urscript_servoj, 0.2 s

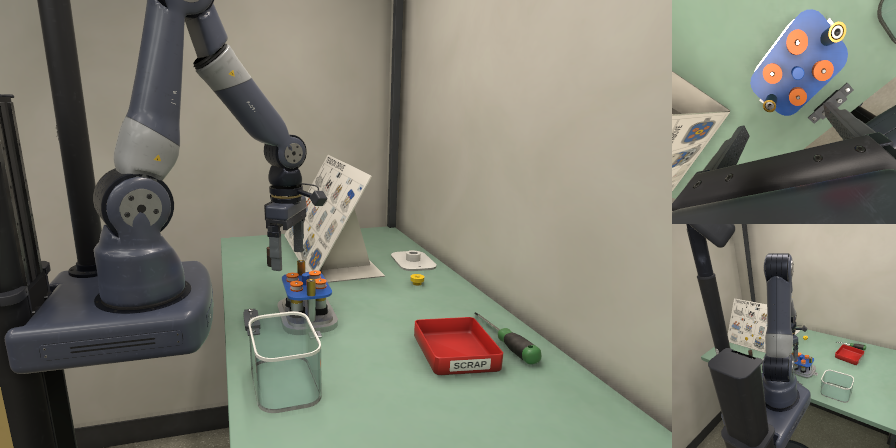R joints -20 22 119 1 38 50, 339 106 940, 0 1 -100, -51 -86 -1, 110. Torso joints 540. Base. Camera 212 -859 1276, 23 94 -27, 97 -23 0
servoj([-0.3539, 0.3870, 2.0777, 0.0138, 0.6718, 0.8779])
rq_move(0)
set_torso([0.540])
set_base([0.000, 0.000, 0.0000])

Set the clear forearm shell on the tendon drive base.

servoj([-0.3555, 0.3995, 2.0786, 0.0139, 0.6584, 0.8790])
set_torso([0.553])
set_base([0.000, 0.000, -0.0002])
